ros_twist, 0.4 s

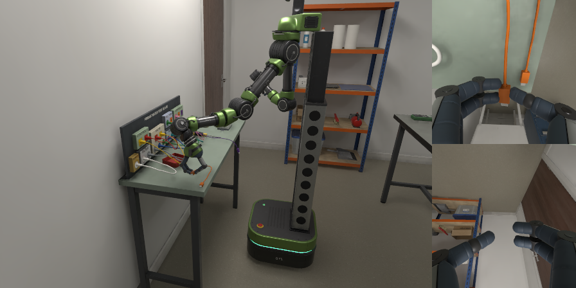R 254 -519 1053, 13 -59 -80, 98 21 0, 26, tips 0 -22 129, 12 21 130, -12 21 131. L 446 677 916, 0 12 -99, -100 5 0, 10, tips 0 15 128, 12 -12 131, -12 -12 130. Base. Camera 38 1792 1544, 24 -90 -37, -97 -25 0

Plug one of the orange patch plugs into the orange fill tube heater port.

right_twist: {linear: {x: 0.000, y: 0.000, z: 0.000}, angular: {x: 0.00, y: 0.00, z: 0.00}}
right_gripper: {position: 0.026}
right_thumb: {thumb_x: 0.000, thumb_y: 0.000, thumb_z: 0.000}
right_index: {index_x: 0.000, index_y: 0.000, index_z: 0.000}
right_middle: {middle_x: 0.000, middle_y: 0.000, middle_z: 0.000}
left_twist: {linear: {x: 0.001, y: 0.003, z: 0.023}, angular: {x: 0.08, y: -0.08, z: -0.07}}
left_gripper: {position: 0.000}
left_thumb: {thumb_x: 0.000, thumb_y: 0.000, thumb_z: 0.000}
left_index: {index_x: 0.000, index_y: 0.002, index_z: 0.000}
left_middle: {middle_x: 0.000, middle_y: 0.000, middle_z: 0.000}
cmd_vel: {linear: {x: 0.000, y: 0.000}, angular: {z: 0.000}}
